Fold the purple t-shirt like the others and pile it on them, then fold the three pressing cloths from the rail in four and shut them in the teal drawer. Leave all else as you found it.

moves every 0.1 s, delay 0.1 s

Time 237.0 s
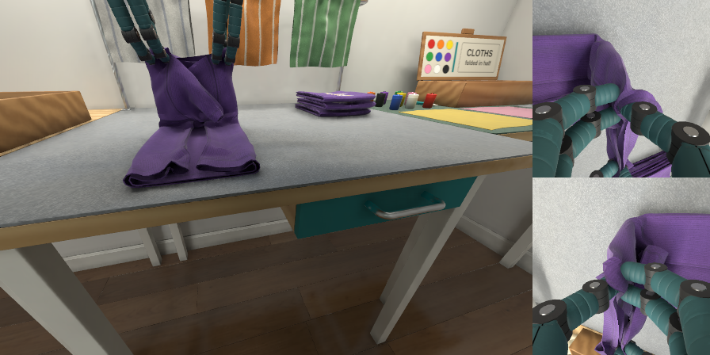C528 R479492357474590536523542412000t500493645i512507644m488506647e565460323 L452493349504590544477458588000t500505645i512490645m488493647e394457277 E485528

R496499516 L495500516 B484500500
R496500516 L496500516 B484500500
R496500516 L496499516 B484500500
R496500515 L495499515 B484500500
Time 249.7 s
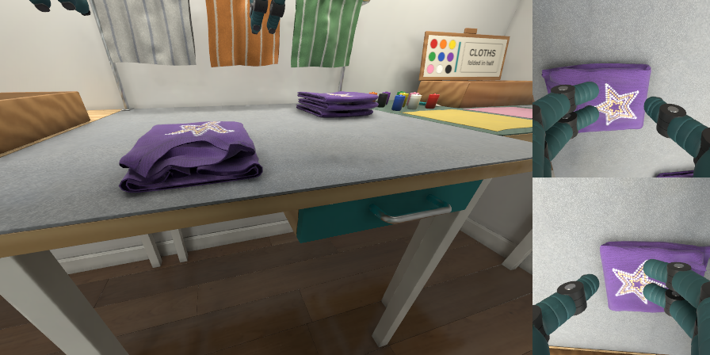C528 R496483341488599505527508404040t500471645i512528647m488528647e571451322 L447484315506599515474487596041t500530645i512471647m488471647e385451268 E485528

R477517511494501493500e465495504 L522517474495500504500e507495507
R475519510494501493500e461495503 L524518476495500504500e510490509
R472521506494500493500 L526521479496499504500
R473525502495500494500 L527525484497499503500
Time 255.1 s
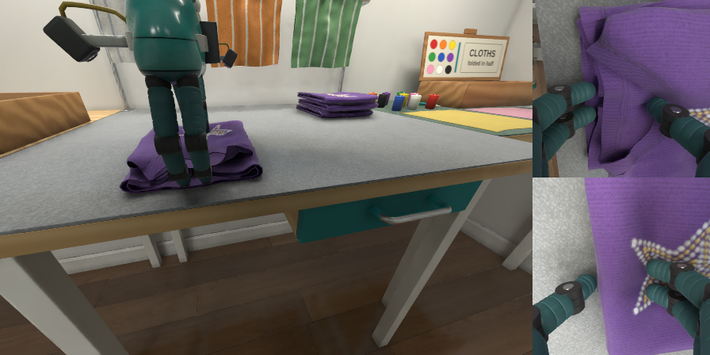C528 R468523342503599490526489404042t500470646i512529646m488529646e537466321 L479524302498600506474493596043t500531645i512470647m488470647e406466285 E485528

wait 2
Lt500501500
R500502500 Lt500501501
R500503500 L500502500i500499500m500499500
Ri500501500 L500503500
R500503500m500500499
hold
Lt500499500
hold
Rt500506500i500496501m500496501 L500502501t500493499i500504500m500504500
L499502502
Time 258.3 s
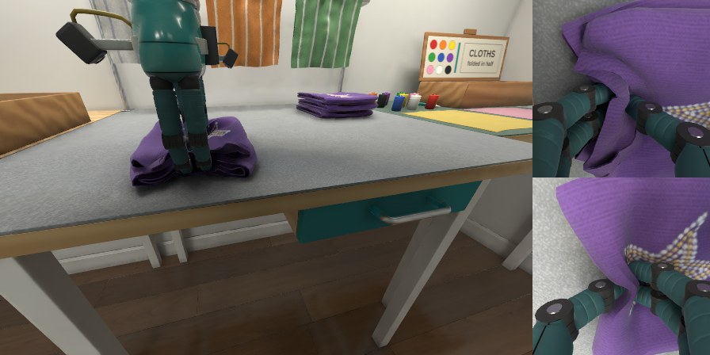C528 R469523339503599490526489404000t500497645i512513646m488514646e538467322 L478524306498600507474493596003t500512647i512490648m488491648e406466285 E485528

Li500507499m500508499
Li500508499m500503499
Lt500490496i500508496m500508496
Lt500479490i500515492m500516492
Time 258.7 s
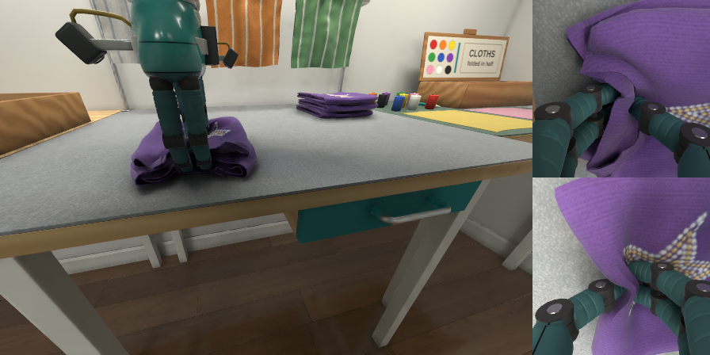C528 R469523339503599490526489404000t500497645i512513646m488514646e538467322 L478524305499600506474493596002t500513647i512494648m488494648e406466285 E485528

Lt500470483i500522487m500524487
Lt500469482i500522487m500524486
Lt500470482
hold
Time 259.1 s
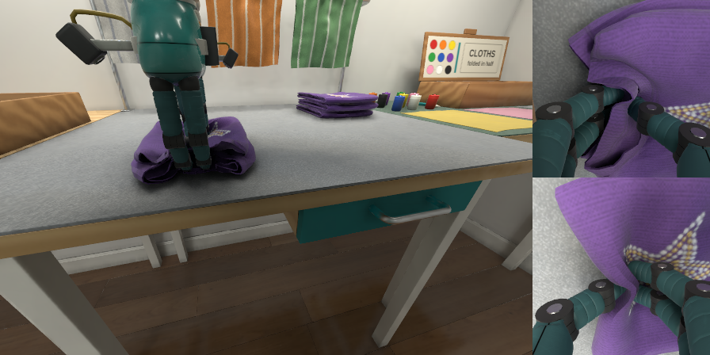C528 R469523339503599490526489404000t500497645i512513646m488514646e539467322 L478525306498600507474493596000t500511646i512495647m488495647e406466285 E485528

hold
hold
R500500502499500499500 L500498500502500501500
R500495502497500499500 L500493499504500501500
R499490502496500499500 L500489499505500501500
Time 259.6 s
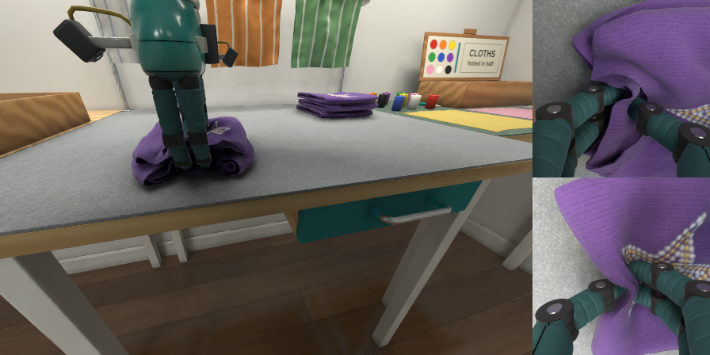C528 R469522339504599487526487404000t500497645i512513646m488514646e538466321 L478523305498600510474490596000t500510646i512496646m488496647e406465285 E485528

R499486502496500499500 L500486499505500502500
R499484502495500499500 L501484498506500502500
R500484502495500498500 L501484498506500502500
R499485502495500498500 L500485498506500502500m500523487
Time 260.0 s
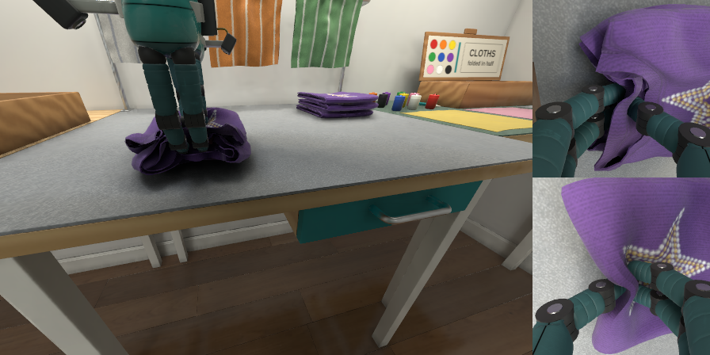C528 R469516339506598480525479406000t500498645i512513646m488514646e534464321 L478517305495598518475481595000t500510646i512496646m488496647e407461285 E485528

R499486502495500499500 L501486498506500501500
R500487501496500499500 L501488498505500501500
R500489501497500499500 L501490499504500501500
L500494499
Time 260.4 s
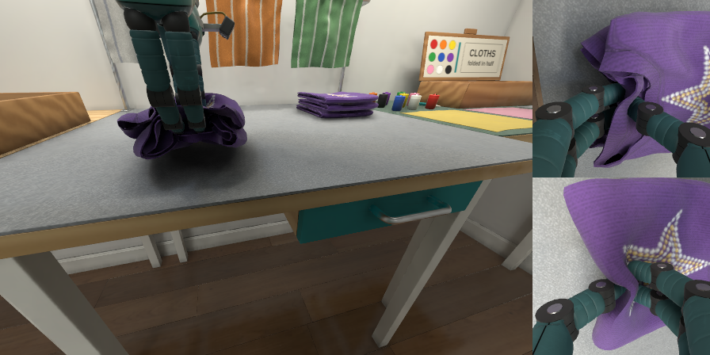C528 R469510340507596474525473407000t500498645i512513646m488514646e530461319 L478511304493596526475473593000t500510646i512496646m488496647e408457285 E485528

R500499500
L500500500
hold
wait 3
R501498501500504500500 L497498499500503500500
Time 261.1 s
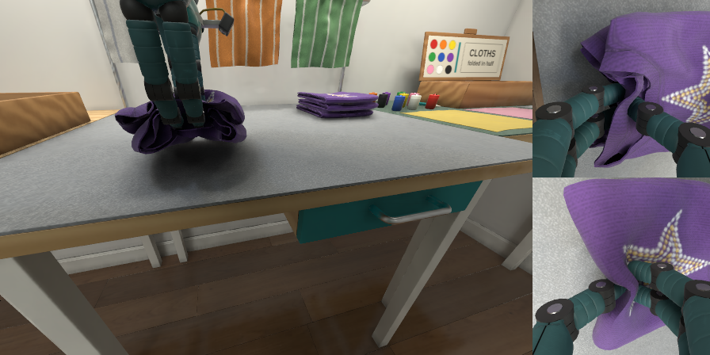C528 R469510340507596474525473407000t500498645i512513646m488514646e530461319 L478511304493596526475473593000t500510646i512496646m488496647e408457285 E485528

R503496501500507500500 L494496499500507500500
R504495500501508500500 L493495499499508500500
R504495500501509500500e512495503 L492494498499509500500
R504494500501509500500 L492494498499509500500
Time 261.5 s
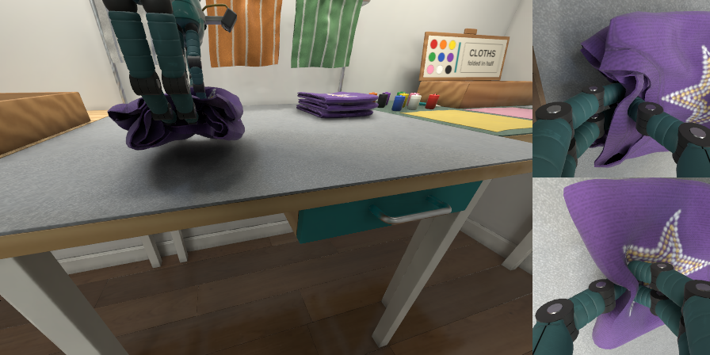C528 R470508340505596474516473405000t500498645i512513646m488514646e533460320 L476509304496596526484474595000t500510646i512496646m488496647e403456283 E485528

R504493500501509500500 L492494499499509500500
R505493500501510500500 L492494499499510500500
R505493499501511500500 L491493500499511500500
R504494499501512500500 L489493500499512500500e486494489
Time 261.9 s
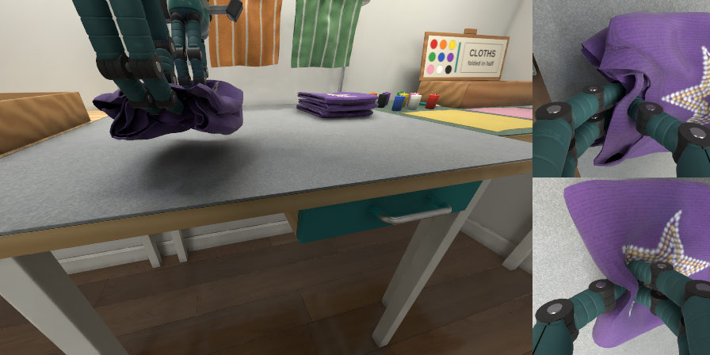C528 R472506340501597475502475403000t500498645i512513646m488514646e538458322 L472506303500597525498475597000t500510646i512496646m488496647e398455279 E485528

R503495498500512500500 L488494499499512500500
R502496497500513500500 L486496499499512501500
R501497496501513500500 L484498499499513501500
R500498494500514500500 L482498499500514500500
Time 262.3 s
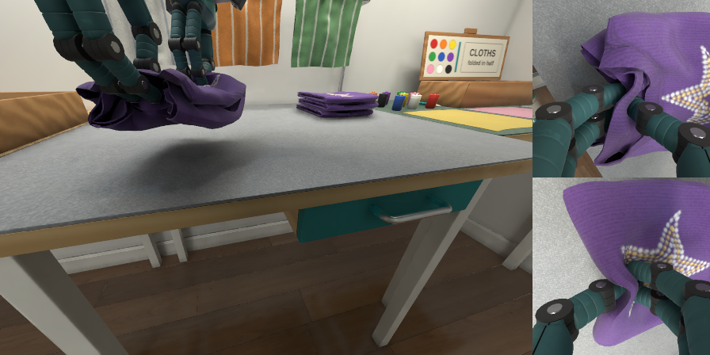C528 R473503339496597476483476404000t500498645i512513646m488514646e543458323 L467504303504597523516477596000t500510646i512496646m488496647e391454274 E485528

R498499493500514500500 L480498499500514500500
R498499493500514500500e509497501 L479498499499514500500
R498498493501515500500 L479498499499515500500
R498497493501515500500 L479499500500515501500
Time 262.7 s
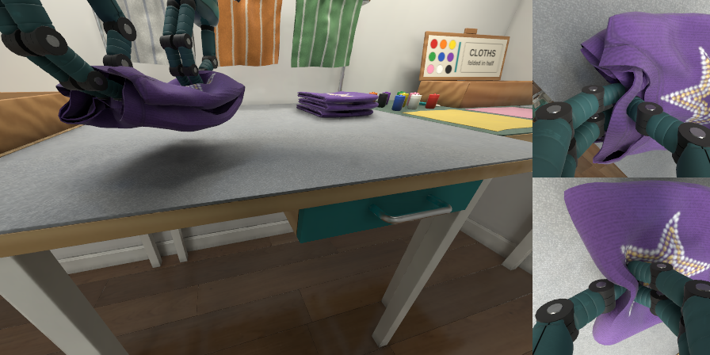C528 R472503336491597478463476410000t500498645i512513646m488514646e547457323 L458503303509597521536477590000t500510645i512496646m488496647e382454265 E485528

R497498492500515500500 L481498500500515501500
R497499491500515499500 L482498501499515500500
R498499491500514499500 L481498502500514500500t500472483
R498498491500514500500 L482499502500514501500
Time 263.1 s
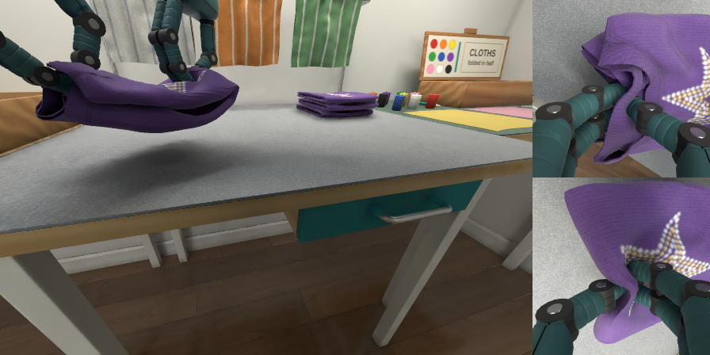C528 R470502332487597481444478420000t500498645i512512646m488513646e549457323 L450502303513597518556478580000t500510645i512496646m488496647e376455257 E485528

R497498491500514500500 L484498502500514501500
R497498491500513500500 L485498502499513501500
R496498492501512500500 L485499502500512500500
R496498492501511500500 L486499503500511500500
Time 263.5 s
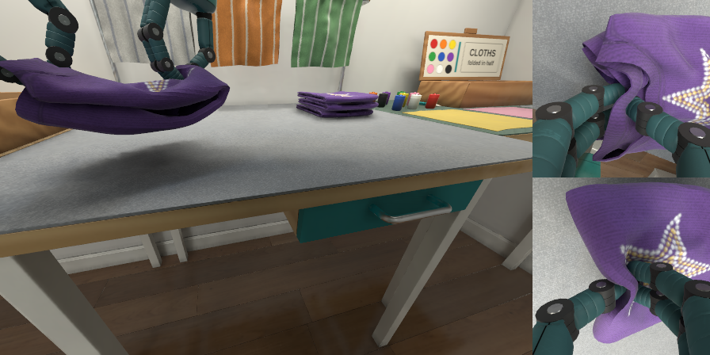C528 R469501329484597485429478433000t500498645i512512646m488513646e551456323 L443501304516598515571479567000t500510645i512496646m488496647e373455252 E485528

R497499492500511499500 L487499502500511501500e496496493
R497499492500510499500 L489498503500511501500
R496499492500510500500 L490498503500510500500
R496499493500509500500 L490499502499509500500
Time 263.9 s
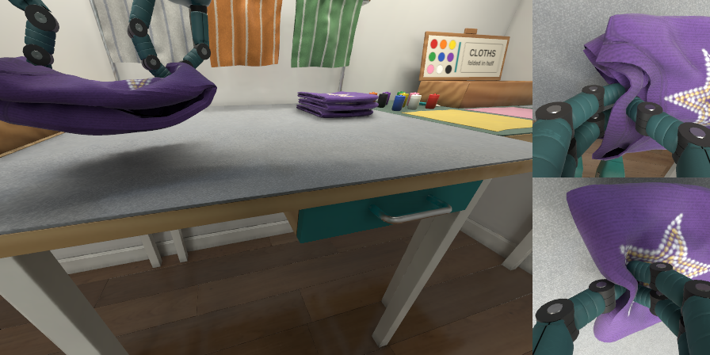C528 R467500325483598488419479445000t500498645i512512646m488513646e551456323 L438501305518598512581479554000t500510645i512496646m488496647e371454249 E485528

R497499493500509500500e501493499 L490499502500509501500
R497499493500508500500e501493499 L491499503500508501500
R497499494500508500500e499498500 L492499503500507500500
R498501496e499500500 L495501501500505500500
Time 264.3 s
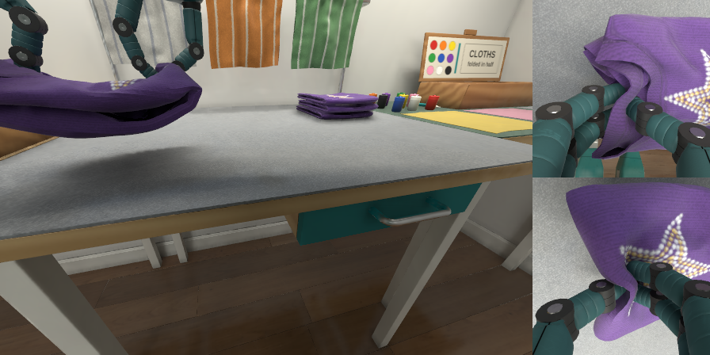C528 R466501322481598490413479456000t500498645i512512645m488513646e551455323 L434502306519598509587479544000t500510645i512496646m488496647e371455248 E485528

Re499499500
hold
R501501500
hold
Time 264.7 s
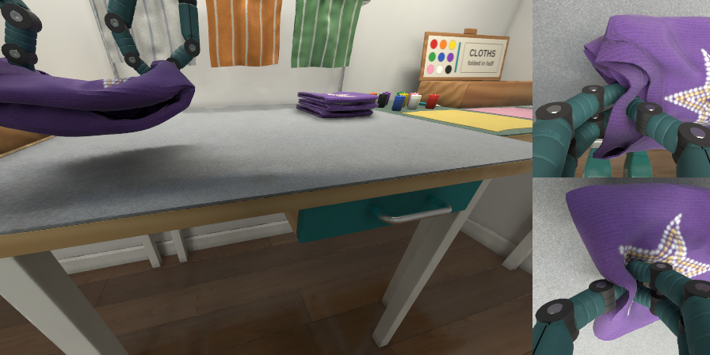C528 R465500322481598491412479458000t500498645i512512645m488513646e551454323 L433501306519598509589479541000t500510645i512496646m488496647e371454248 E485528

hold
L500500500
hold
hold
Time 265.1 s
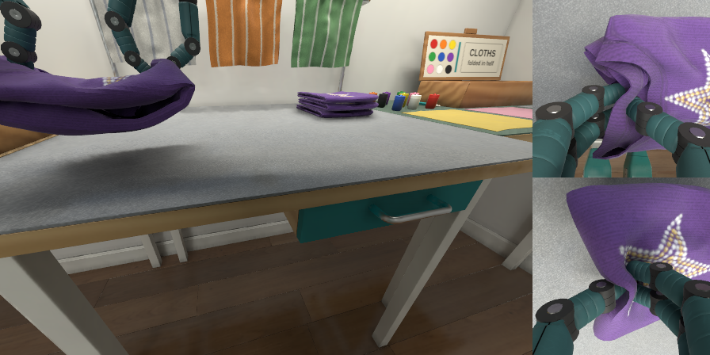C528 R465500322481598491412479458000t500498645i512512645m488513646e551454323 L433501306519598509589479541000t500510645i512496646m488496647e371454248 E485528

hold
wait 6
B500498500
B500494500
R501500500500501500500 B500491500
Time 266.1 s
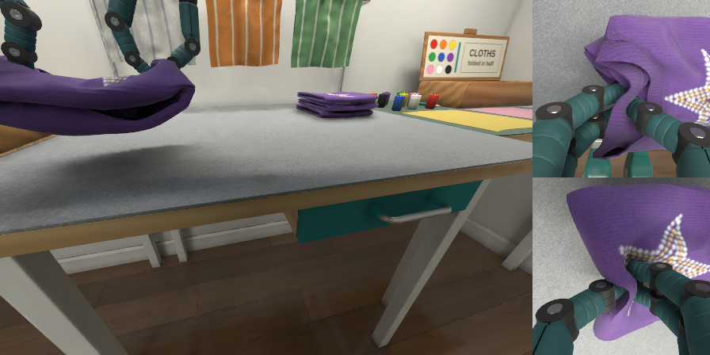C528 R465500322481598491412479458000t500498645i512512645m488513646e551454323 L433501306519598509589479541000t500510645i512496646m488496647e371454248 E485528

B500488500
B500485500
B500482501
B500479501
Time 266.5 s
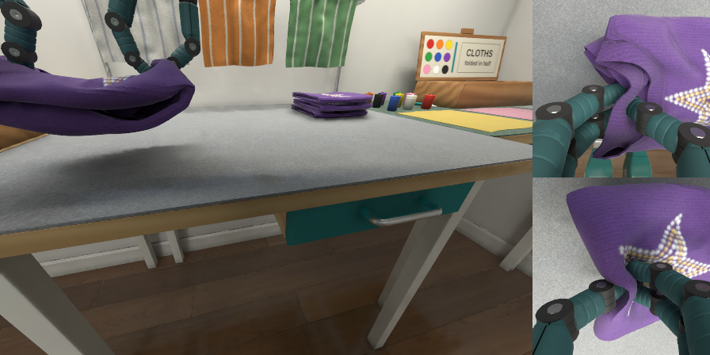C528 R466500322481598491411479459000t500498645i512512645m488513646e551454323 L433501306519598509589479541000t500510645i512496646m488496647e371454248 E485528

B500476500
B500474500
B500472500
B500470501
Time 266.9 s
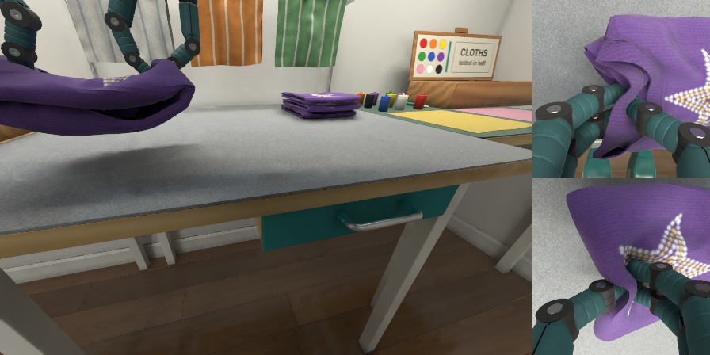C528 R466500322481598491411479459000t500498645i512512645m488513646e551454323 L433501306519598509589479541000t500510645i512496646m488496647e371454248 E485528

B500468501
B500466501
B500464500
B500463500
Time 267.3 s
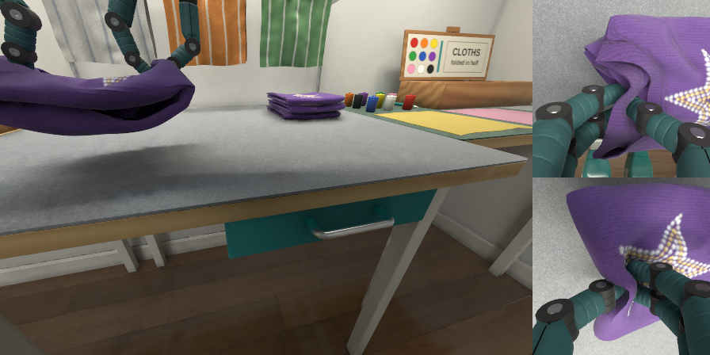C528 R466500322481598491411479459000t500498645i512512645m488513646e551454323 L433501306519598509589479541000t500510645i512496646m488496647e371454248 E485528

B500462500
B500461501
B500461501
B500461501
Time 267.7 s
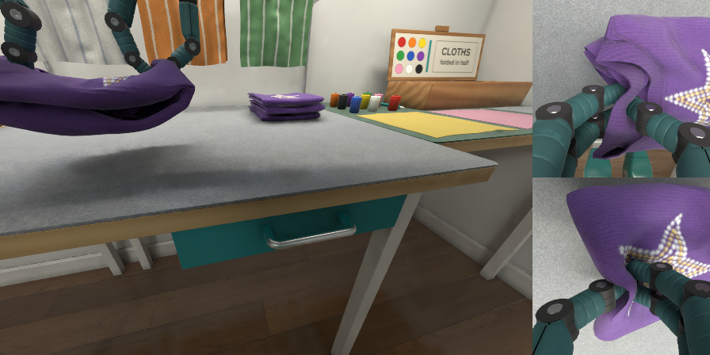C528 R466500322481598491411479459000t500498645i512512645m488513646e551454323 L433501306519598509589479541000t500510645i512496646m488496647e371454248 E485528

B500461500
B500461500
B500461501
B500462501
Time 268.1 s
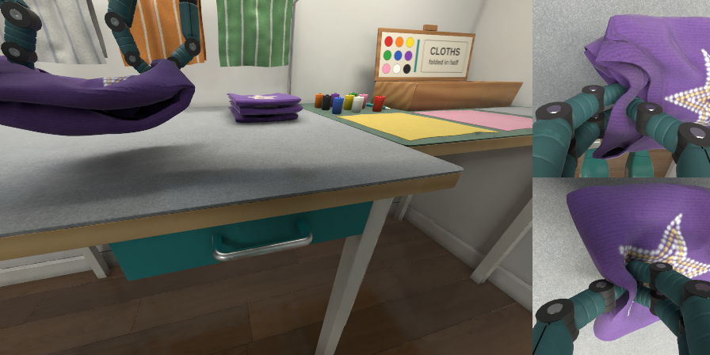C528 R466500322481598491411479459000t500498645i512512645m488513646e549454323 L433501306519598509589479541000t500510645i512496646m488496647e369454247 E485528

B500463501
B500465500
B500467500
B500469500
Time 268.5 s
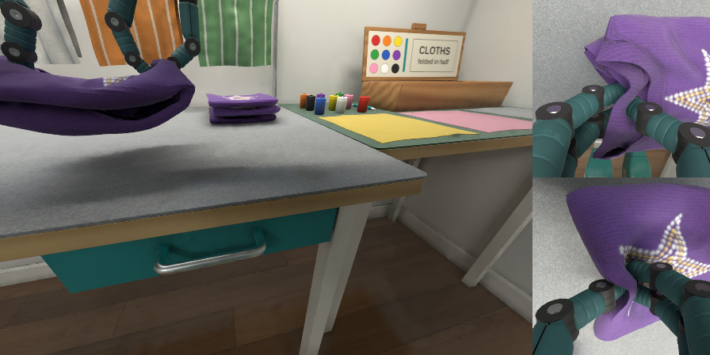C528 R466500322481598491411479459000t500498645i512512645m488513646e551454323 L433501306519598509589479541000t500510645i512496646m488496647e371454248 E485528

B500470501
B500472501
B500475501
B500477500
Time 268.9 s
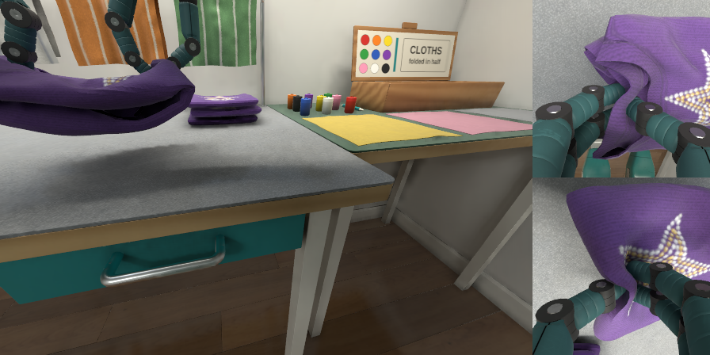C528 R466500322481598491411479459000t500498645i512512645m488513646e551454323 L433500306519598509589479541000t500510645i512496646m488496647e370454248 E485528

B500480500
B500483500
B500486500
B500489500
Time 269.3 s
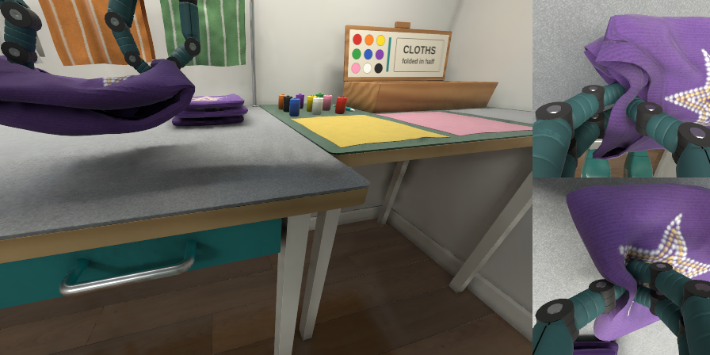C528 R466500322481598491411479459000t500498645i512512645m488513646e551454323 L433501306519598509589479541000t500510645i512496646m488496647e371454248 E485528

B500492500
hold
B500499498
B502499490
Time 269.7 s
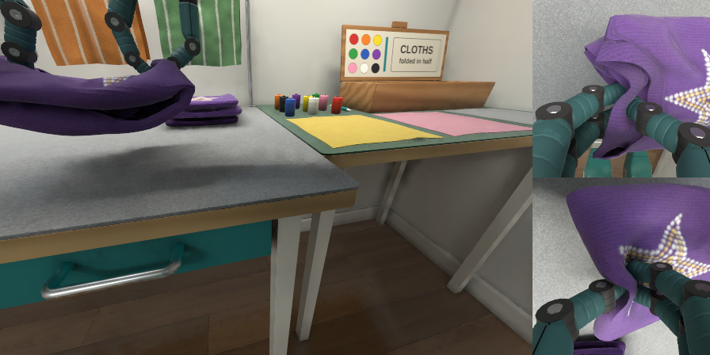C528 R466500322481598491411479459000t500498645i512512645m488513646e551454323 L433501306519598509589479541000t500510645i512496646m488496647e371454248 E485528

B506499475
B510498459
B513497446
B515496437
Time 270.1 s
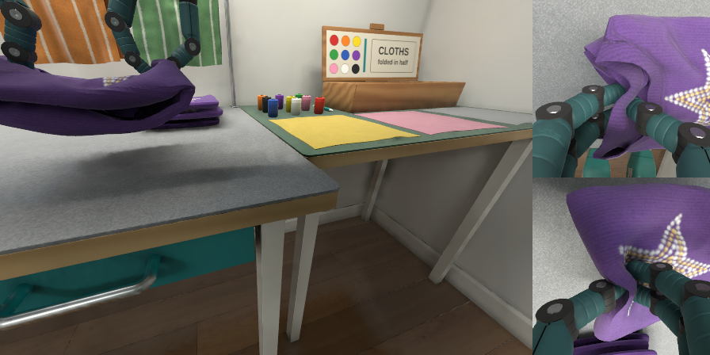C528 R466500322481598491411479459000t500498645i512512645m488513646e551454323 L433501306519598509589479541000t500510645i512496646m488496647e371454248 E485528

B516496432
B516496429
R500500500 B515497433
B514497439
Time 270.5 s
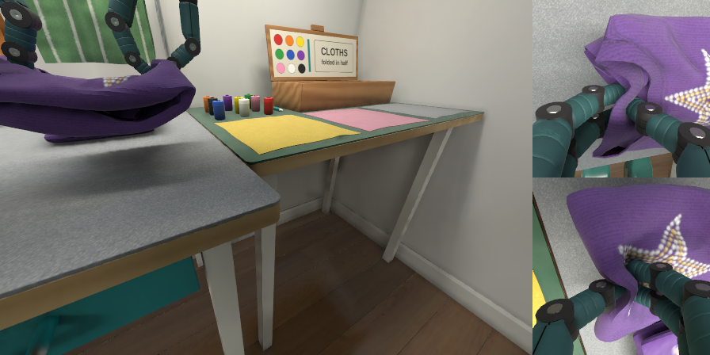C528 R466500322481598491411479459000t500498645i512512645m488513646e551454323 L433501306519598509589479541000t500509645i512496646m488496647e371454248 E485528

B512497448
B509498460
B505499475
hold
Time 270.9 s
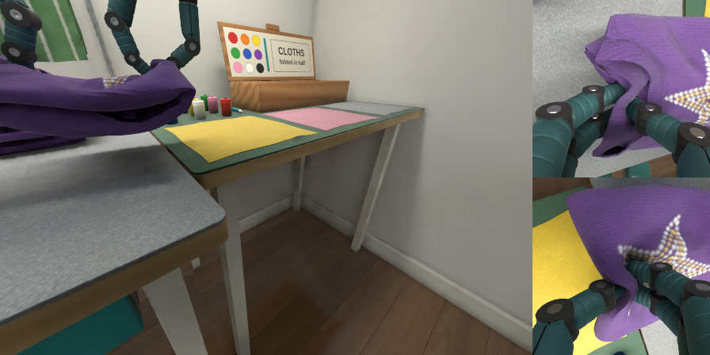C528 R466500321481598491411479459000t500498645i512512645m488513646e551454323 L433501306519598509589479541000t500509645i512496646m488496647e371454248 E485528

hold
hold
hold
hold
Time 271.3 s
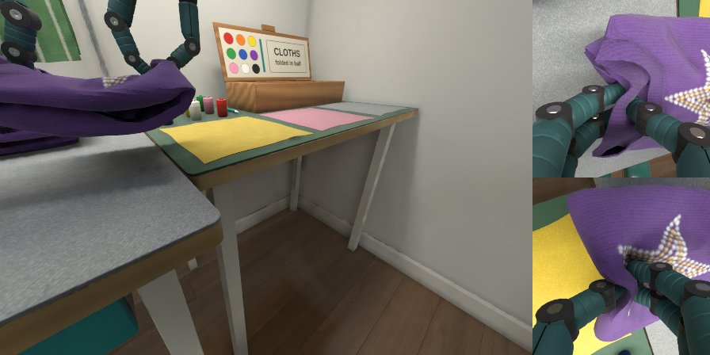C528 R466500321481598491411479459000t500498645i512512645m488513646e551454323 L433501306519598509589479541000t500509645i512496646m488496647e371454248 E485528

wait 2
E503499
E520492
E550480
E585465
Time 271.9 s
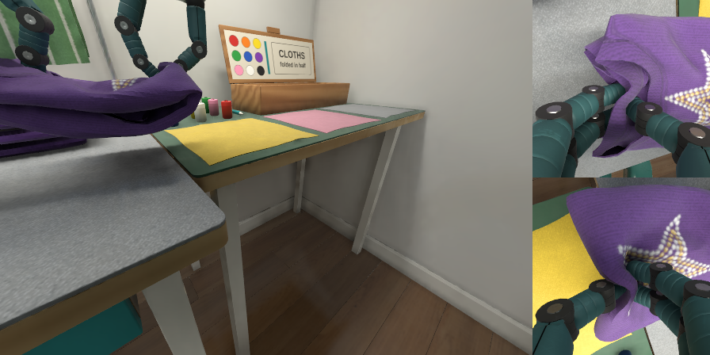C527 R473501324480598492408479466000t500498645i512512645m488513646e558454319 L439501311519598507592479534000t500509645i512496646m488496647e373455257 E489526

E613454
E628448
E627449
E611455
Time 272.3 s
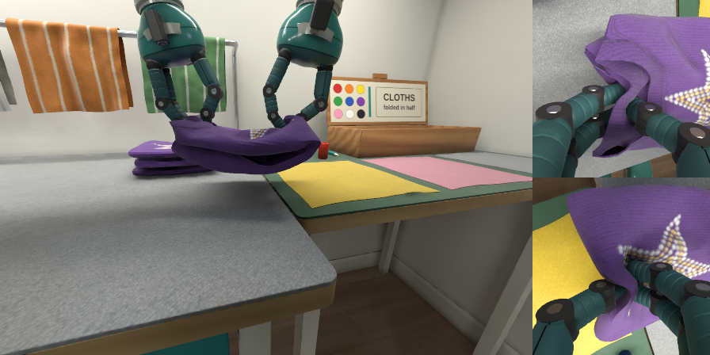C515 R524506325479598503403479515000t500498645i512512645m488513646e596459279 L488506330521598497597479485000t500509645i512496646m488496647e404460315 E518514

E580468
hold
hold
hold
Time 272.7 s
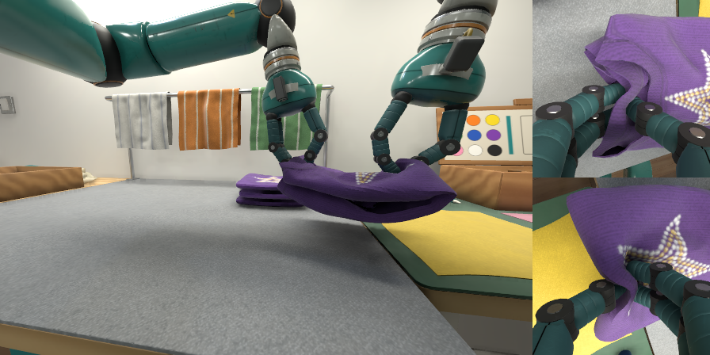C508 R549508315481598508411479540000t500498645i512512645m488513646e607462252 L516509330519598492589479460000t500509645i512496646m488496647e431463338 E534508

hold
hold
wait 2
R496498503500504501500 L498498507500504501500
R491497507501507501500 L495497515501507501500
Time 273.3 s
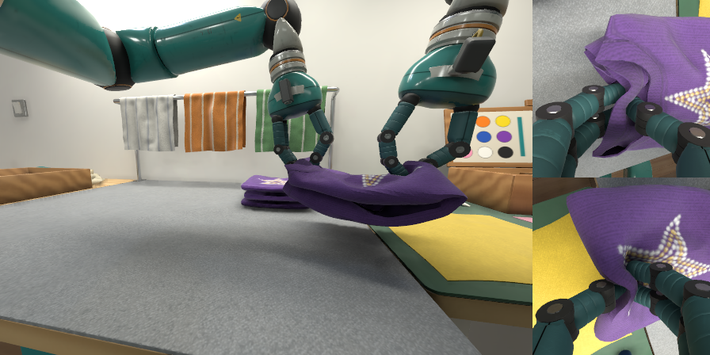C508 R549508315480598509412478543000t500498645i512512645m488513646e606462251 L516509331518598491588480457000t500509645i512496646m488496647e432463339 E534508

R489496509501508501500 L494496519501508501500
R488496509501509501500 L494496519501509502500
R488496509501509501500 L494496519501509502500
R487496510501510501500 L494496521501510502500
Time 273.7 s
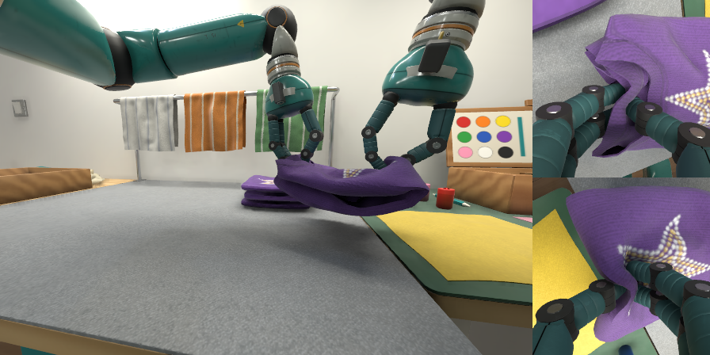C508 R544506319480597513419476553000t500498645i512512645m488513646e603461255 L514507339515598490582482446000t500509645i512496646m488496647e432463339 E534508

R486496511502511502500 L493496522502510502500
R485495512502511502500 L493495523502511502500
R483494513502512502500 L493494525502512502500
R481494514502513502500 L493494526502513502500
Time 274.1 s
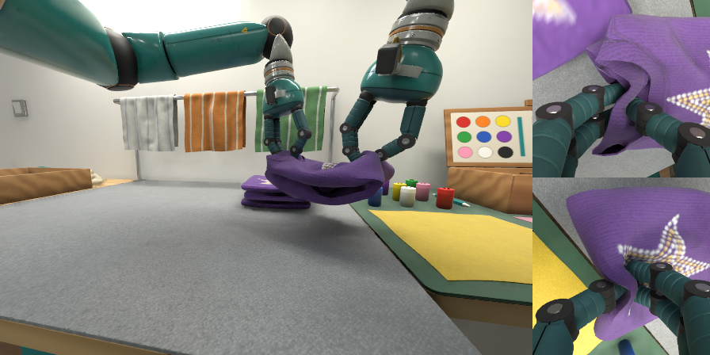C508 R538504325480596519429473565000t500498644i512512645m488513646e598460258 L511505349511599490573485433000t500509645i512496646m488496647e434463339 E534508

R480494515502513502500e483492511 L492494527503513502500
R480495516502513502500e482492511 L492494528503513502500
R481496516503514502500 L495496527503514502500
R482498516503515501500 L498499526503515502500
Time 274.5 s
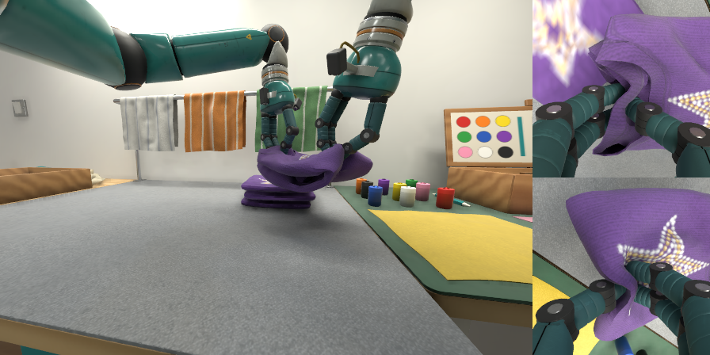C508 R529502332482595525445469577000t500498644i512512645m488513646e591457263 L508502361506599491558490419000t500509645i512496646m488496647e437462340 E534508

R483499516503515501500 L501499526504515502500
R484501516502515501500 L501500525504515502500
R485500516502515501500 L502500524505515502500
R485500516503514501500 L502501523505514502500
